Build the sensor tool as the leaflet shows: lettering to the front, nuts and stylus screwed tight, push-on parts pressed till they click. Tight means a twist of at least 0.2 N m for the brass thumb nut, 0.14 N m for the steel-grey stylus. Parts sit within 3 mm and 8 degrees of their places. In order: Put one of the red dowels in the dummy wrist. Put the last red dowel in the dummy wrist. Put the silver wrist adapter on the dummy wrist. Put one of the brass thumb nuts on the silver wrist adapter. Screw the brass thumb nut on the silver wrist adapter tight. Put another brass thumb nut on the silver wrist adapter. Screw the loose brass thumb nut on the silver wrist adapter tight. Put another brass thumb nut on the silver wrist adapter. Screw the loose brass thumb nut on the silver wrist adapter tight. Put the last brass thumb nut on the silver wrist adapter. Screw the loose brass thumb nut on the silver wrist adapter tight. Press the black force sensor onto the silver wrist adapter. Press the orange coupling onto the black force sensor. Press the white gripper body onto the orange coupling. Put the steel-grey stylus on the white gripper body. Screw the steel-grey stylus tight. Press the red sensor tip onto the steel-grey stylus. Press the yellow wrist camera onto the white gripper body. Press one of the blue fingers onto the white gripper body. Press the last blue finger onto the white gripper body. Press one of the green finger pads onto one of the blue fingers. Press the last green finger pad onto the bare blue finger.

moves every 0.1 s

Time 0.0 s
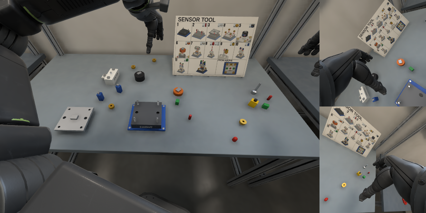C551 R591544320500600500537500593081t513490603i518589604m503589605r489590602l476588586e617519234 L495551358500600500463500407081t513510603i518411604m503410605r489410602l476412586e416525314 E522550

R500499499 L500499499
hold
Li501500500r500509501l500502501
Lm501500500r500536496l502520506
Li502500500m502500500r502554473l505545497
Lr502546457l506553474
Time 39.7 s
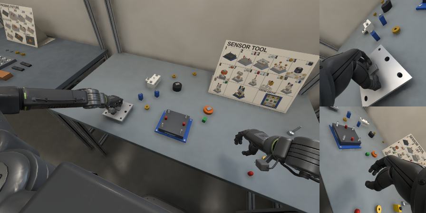C551 R573614295500600500487500599025t513521604i520558606m505558605r491534555l482532550e627547220 L443642359500600501462501408020t513483590i514437591m505464563r492466556l483467550e389555295 E522550

Li500505500
L499501499500499500500i501505500
hold
L499500499500500500500t500499500i500504501
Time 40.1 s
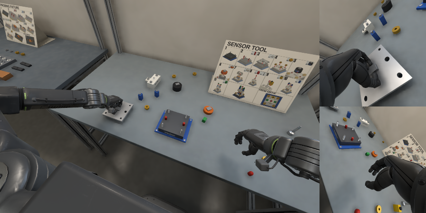C551 R573614295500600500486500599025t513521604i520558606m505558605r491534555l482532550e627547220 L443642359501600501462501407013t514479590i515443591m505464563r492466556l483467550e389555295 E522550

Lt500498501i500504501
L500500499500500501500i500504501
Lt500497500i500504500
L500501499500500500500t501496500i500499500
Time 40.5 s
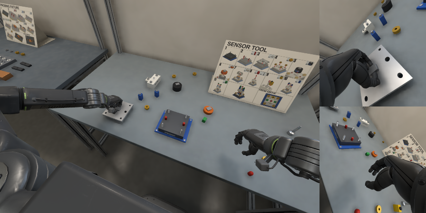C551 R573614295500600500487500599025t513521604i520558606m505558605r491534555l482532550e627547220 L443641360500600501462501407009t514477591i515446591m505464563r492466556l483467550e389555295 E522550

Lt501498500
Lt501495498i501506498m500500499r500500499l500500499
Lt501490496i502513495m500500497r500500497l500500498
Lt501485493i503517492
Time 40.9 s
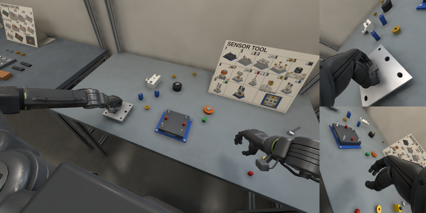C551 R573614295500600501487499599025t513521604i520558606m505558605r491534555l482532550e627547221 L443642360500600501462501407008t515475590i515447591m505464562r492466555l482467550e389555295 E522550

Lm500500497l500500498
Lt501484492i503516491m500500497r500500498l500500498
Lt501484492r500500498
L500499498m500500497r500500498l501500498
L500497498
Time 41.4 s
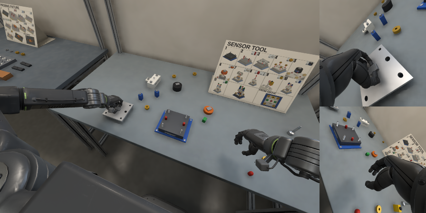C551 R573614295500600500487500599025t513521604i520558606m505558605r491534555l482532550e627547220 L443642360500600501462501407007t515475590i516447591m505464557r492466552l482467547e389555295 E522550

L500494498m500500497r500500498l500499498
L501490498
L505483498
L512477496m500499498r500500498l500500498
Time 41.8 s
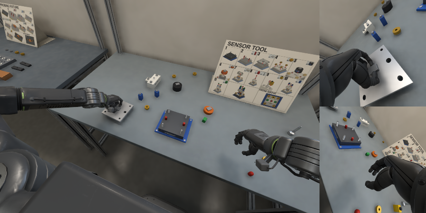C551 R573614295500600500486500599025t513521604i520558606m505558605r491534555l482532550e627547220 L443640359500600500462501407007t514475591i517447592m505464554r492466550l482466545e388555293 E522550

L528473491
L543471486
L557471482
L564473479t503484492r500499499l500499499
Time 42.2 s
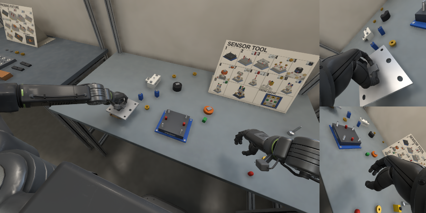C551 R573614295500600500487500599025t513521604i520558606m505558605r491534555l482532550e627547220 L451633357500600500462501407007t514475591i517447592m505463553r492466548l482466543e390554295 E522550

L568476478
L569478478
L570480477
L570482477r499499500e547498542
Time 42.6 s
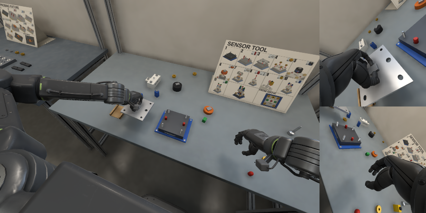C551 R573614295500600500487500599025t513521604i520558606m505558605r491534555l482532550e627547220 L475625350500600501462500407007t515475591i517447592m505463553r492466547l482465543e398554306 E522550

L571484477e553498542
L571487477501500499500e561497541
L572490477
L570495477
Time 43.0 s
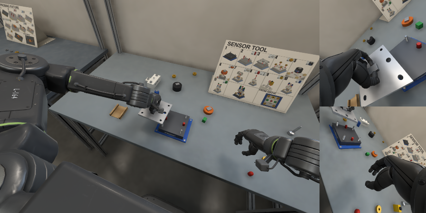C551 R573614295500600500487500599025t513521604i520558606m505558605r491534555l482532550e627547220 L497621343500600501463501407007t515475591i517447592m505463553r491465547l482465542e416553318 E522550

L564504479
L553512482
L535518488
L519519493
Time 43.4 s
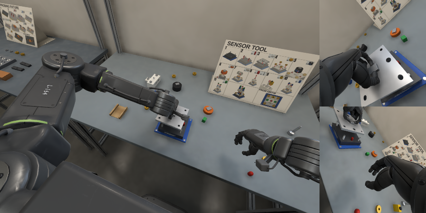C551 R572614295500600500487500599025t513521604i520558606m505558605r491534555l482532550e626547220 L515624338500600501463501407007t515475591i517447592m505463553r491465547l482465542e434557325 E522550

Le511506502
L501507498
hold
hold
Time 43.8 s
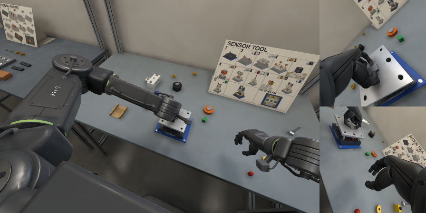C551 R573614295500600500487500599025t513521604i520558606m505558605r491534555l482532550e627547220 L517627337501600501462502407008t515475591i517447592m505463553r491465547l482465542e437559326 E522550

hold
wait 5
L498498499
Lt503484491r500499499
hold
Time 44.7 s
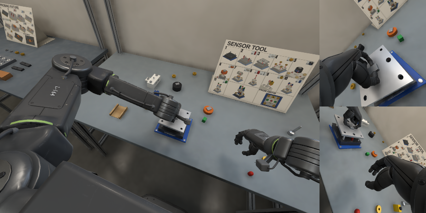C551 R573614295500600500487500599025t513521604i520558606m505558605r491534555l482532550e627547220 L517627337501600501462502407008t515475591i517447592m505463553r491464547l482465542e436559326 E522550

hold
L499501499500497500500
L498503499500495501500
L498504499500495501500
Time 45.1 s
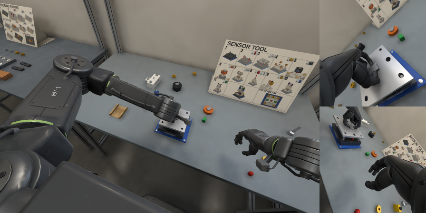C551 R573614295500600500487500599025t513521604i520558606m505558605r491534555l482532550e627547220 L517628337500600501465501406008t516475591i517447592m505463553r491464547l482465542e437559326 E522550

L499504500
L499503500
L499503500
L499502499
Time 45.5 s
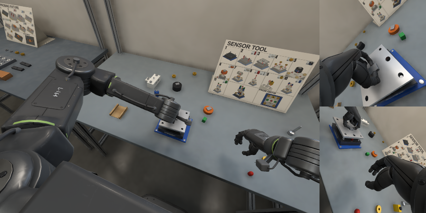C551 R573614295500600501487499599025t513521604i520558606m505558605r491534555l482532550e627547220 L517630337500600501467501406008t516475591i517447592m505463553r491464547l482465542e438561326 E522550

L499503499
L499504499
L499506499
L499508499
L499509499
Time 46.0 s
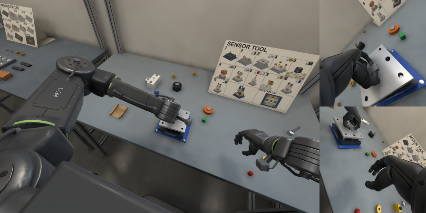C551 R573614295500600501487499599025t513521604i520558606m505558605r491534555l482532550e627547221 L517630338500600502467502406008t516475590i517447591m505463553r491464547l482465542e438561326 E522550

L499509499
Lt503484493
R500500500499500500500 Lt501484493
hold
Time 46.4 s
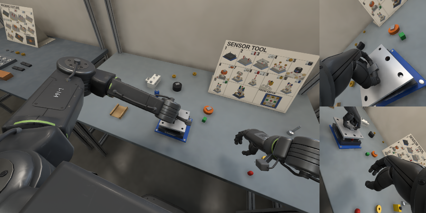C551 R573614295500600500487500599025t513521604i520558606m505558605r491534555l482532550e627547221 L517630338500600502467502406008t516475589i517447591m505463553r491464547l482465542e438561327 E522550

hold
hold
L499505500
L498501500
L498500500499499500500
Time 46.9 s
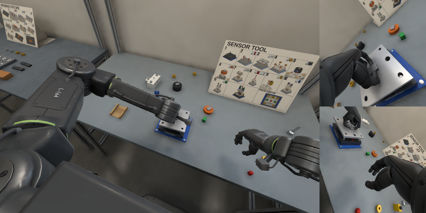C551 R573614295500600500487500599025t513521604i520558606m505558605r491534555l482532550e627547221 L517630338500600502467502406008t516475590i517447591m505463553r491464547l482465542e438561327 E522550

L498501500500498500500
R499499500 L497501499500499500500
L498501498500502500500
L498501497500503500500
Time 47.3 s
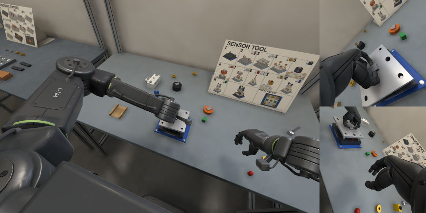C551 R573614295500600500487500599025t513521604i520558606m505558605r491534555l482532550e627547220 L516630338500600501468501405008t516475590i517447591m505463553r491464547l482465542e437561326 E522550

L499501497
L500501497500499500500e505498501
L501501498500497500500e509495502
L501501499500498500500e509493502
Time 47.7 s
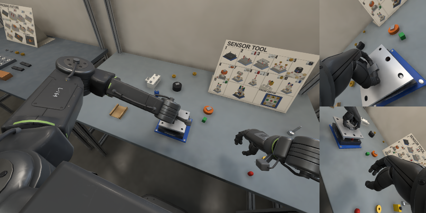C551 R573614295500600500487500599025t513521604i520558606m505558605r491534555l482532550e627547220 L517630337500600501467501405008t515475590i517447591m505463553r491464547l482465542e438561326 E522550

L501501500500501500500e507491502
L500501500500503500500e502494501
L499501501e501494501
L498499501500500500500e500499500
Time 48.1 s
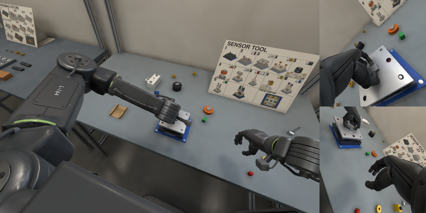C551 R573614295500600500487500599025t513521604i520558606m505558605r491534555l482532550e627547220 L517631337500600501467501406008t515475591i517447592m505463553r491464547l482465542e439559327 E522550

L497498500500498500500e501499500
Le502500500
L498499498500499500500
L499503498
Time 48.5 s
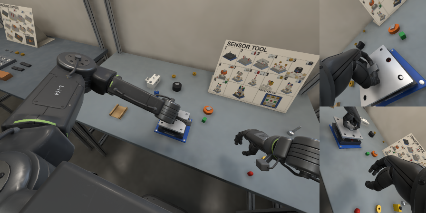C551 R572614295500600500487500599025t513521604i520558606m505558605r491534555l482532550e626547220 L516631337500600501468501405008t515475591i517447592m505463553r491464547l482465542e439558326 E522550

L499505498500501500500
L499505498
hold
hold
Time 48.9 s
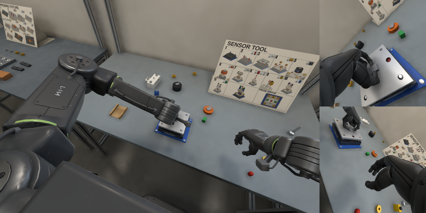C551 R573614295500600500487500599025t513521604i520558606m505558605r491534555l482532550e627547220 L517632337500600501467501406008t515475591i517447592m505463553r491464547l482465542e439559326 E522550

hold
hold
L499502498
L499506498
L499509498
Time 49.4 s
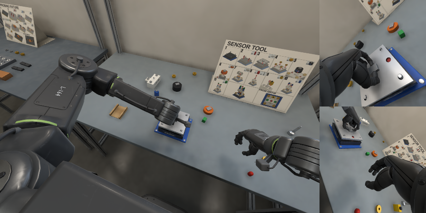C551 R573614295500600500487500599025t513521604i520558606m505558605r491534555l482532550e627547220 L517633337500600501467501406008t515475591i517447592m505463553r491464547l482465542e439560326 E522550

L499510498
hold
hold
hold
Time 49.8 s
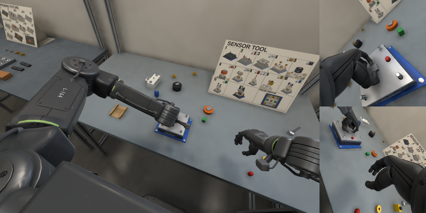C551 R573614295500600500487500599025t513521604i520558606m505558605r491534555l482532550e627547220 L517636337500600501467501406007t515475591i517447592m505463553r491464547l482465542e440562326 E522550

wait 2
L499500498t501492496i500509495
Lt500501500i500501500
Li500499500
L498498499t500502500i501498500
L498490499t500503501i500498500
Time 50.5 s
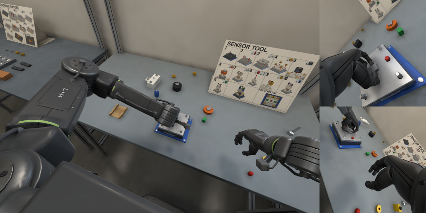C551 R573614295500600500487500599025t513521604i520558606m505558605r491534555l482532550e627547220 L517636337500600501467501406010t515476591i517445592m505463553r491464547l482465542e440562326 E522550

L497481500t500503500i500498500
L491472503500503500500t499507500i499492499m500501504r500501503l500502502e485479500
L481468508500506500500t499505499i498494499m500501506l500502504
L467466514500511500500m500501507r500502506l500501503
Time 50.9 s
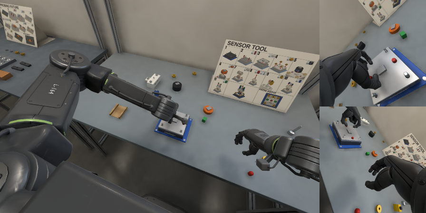C551 R573613295500600500487500599025t513521604i520558606m505558605r491534555l482532550e626547220 L513627339500600501463501407019t514483590i515438591m505464557r491465549l482467545e436556326 E522550

L455465519500516500500i498499500m500500505l501501505
L447467523500519500500m500500504r500500503e431474473
L442469525499520500500r500500503e433475467
L441473525499521500500
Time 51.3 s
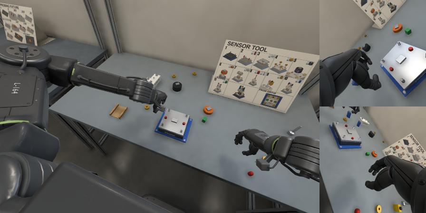C551 R573614295500600500486500599025t513521604i520558606m505558605r491534555l482532550e627547220 L497618346500600501446500416020t514483590i514438592m505464562r491466554l482468549e416549319 E522550

L442478525500520500500l500500501
L450486522500518500500r500500501
L460494518500514500500
L475499511500509500500
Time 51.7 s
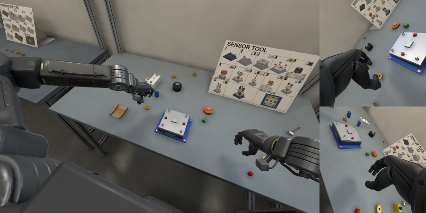C551 R573614295500600500486500599025t513521604i520558606m505558605r491534555l482532550e627547221 L482614353500600500431500428020t514483590i514438592m505464562r491466555l482468550e401546308 E522550

L487500506
hold
hold
hold
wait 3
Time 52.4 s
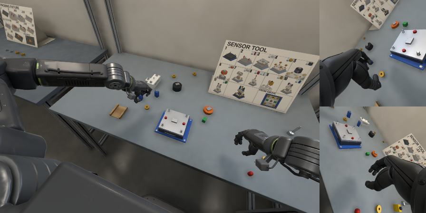C551 R573614295500600500487500599025t513521604i520558606m505558605r491534555l482532550e627547220 L480614354500600500429500429020t514483590i514438592m505464562r491466555l482468550e399546306 E522550

L500500498
hold
L500500498
hold
L500500499
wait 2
Rt500494501i500506500m500506500
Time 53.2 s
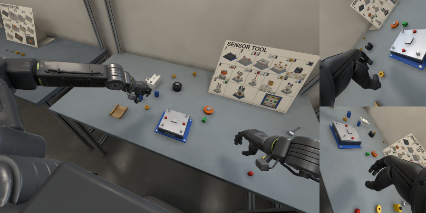C551 R573614295500600500487500599025t513521604i520558606m505558605r491534555l482532550e627547220 L480615353500600500429500429020t514483590i514438592m505464562r491466555l482468550e399546307 E522550

Rt500492501i500508500m500509500
Rt500493500
hold
hold
Rt500499500
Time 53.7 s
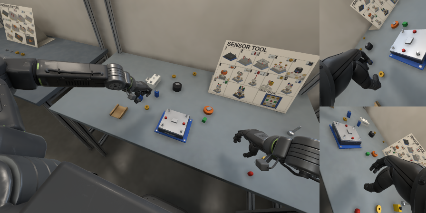C551 R573614295500600500487500599041t512513604i520566606m505567605r491534555l482532550e627547220 L480615353500600500429500429020t514483590i514438592m505464562r491466555l482468550e399546307 E522550

hold
hold
hold
hold
R499500499
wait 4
R499500498499500501500
R497501497498501504500
R494502496496502507500
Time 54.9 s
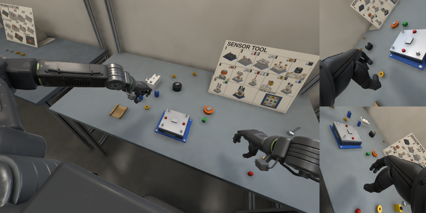C551 R572614295499600499487501599041t512512605i520566606m505567605r491534555l482532550e627547221 L480615353500600500429500429020t514483590i514438592m505464562r491466555l482468550e399546307 E522550

R491503494493504511500
R488504493491505515500
R485503492489507519500
R483501492488508523500
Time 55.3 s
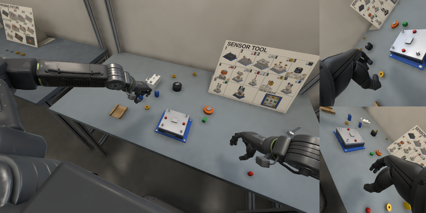C551 R569616293485598491491508599041t512512605i520566606m505567605r491534555l482532550e627548221 L480615353500600500429500429020t514483590i514438592m505464562r491466555l482468550e399546307 E522550

R480498493486511527500
R478493496486513530500
R477488500485516534500
R478482506485519537500
